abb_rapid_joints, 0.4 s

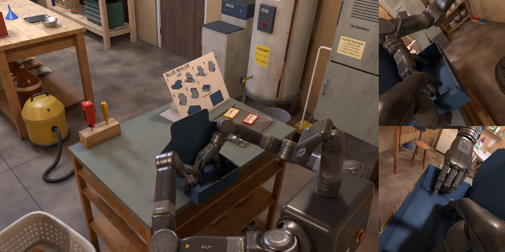R joints 76 21 -51 78 88 -85 -26, 539 -33 879, -16 4 -99, 22 98 0, 85, tips 15 -3 124, 21 97 126, 4 97 125, -13 97 122, -26 87 108. L joints 81 37 -58 89 101 -83 -43, 511 108 900, 1 -1 -100, 2 100 -1, 53, tips 16 -20 124, 21 -100 126, 4 -75 125, -12 -84 122, -27 -83 111. Torso joints 192. Base. Camera -187 827 1874, 59 -59 -55, -70 -71 2
T_ROB_R: MoveAbsJ [76.5,21.0,-50.9,77.8,87.6,-85.3,-26.1], vmax, fine, tool0;
T_ROB_R: g_MoveTo 84.6;
T_ROB_R: Set_thumb [14.8,-2.9,124.4];
T_ROB_R: Set_index [20.8,96.7,125.8];
T_ROB_R: Set_middle [3.9,96.8,125.2];
T_ROB_R: Set_ring [-12.8,96.8,121.8];
T_ROB_R: Set_little [-25.5,87.0,108.3];
T_ROB_L: MoveAbsJ [81.3,36.7,-58.1,89.2,100.8,-82.7,-42.5], vmax, fine, tool0;
T_ROB_L: g_MoveTo 52.6;
T_ROB_L: Set_thumb [15.6,-19.8,123.8];
T_ROB_L: Set_index [21.2,-100.4,126.0];
T_ROB_L: Set_middle [3.9,-74.5,124.6];
T_ROB_L: Set_ring [-12.4,-84.1,121.8];
T_ROB_L: Set_little [-26.8,-82.9,110.9];
Set_torso [191.6];
Set_base [0.0,0.0,0.0];

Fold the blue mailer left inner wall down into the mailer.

T_ROB_R: MoveAbsJ [76.6,19.7,-52.5,75.0,87.5,-87.2,-26.2], vmax, fine, tool0;
T_ROB_R: g_MoveTo 89.7;
T_ROB_R: Set_thumb [15.0,-2.8,124.6];
T_ROB_R: Set_index [20.9,96.1,125.6];
T_ROB_R: Set_middle [5.0,106.8,127.1];
T_ROB_R: Set_ring [-12.8,96.9,121.7];
T_ROB_R: Set_little [-25.4,86.6,109.1];
T_ROB_L: MoveAbsJ [80.3,37.1,-58.4,89.0,100.1,-82.5,-43.6], vmax, fine, tool0;
T_ROB_L: g_MoveTo 47.7;
T_ROB_L: Set_thumb [15.6,-21.8,123.8];
T_ROB_L: Set_index [21.2,-98.4,127.0];
T_ROB_L: Set_middle [3.9,-70.5,124.6];
T_ROB_L: Set_ring [-12.4,-82.1,121.8];
T_ROB_L: Set_little [-27.9,-83.9,108.9];
Set_torso [190.7];
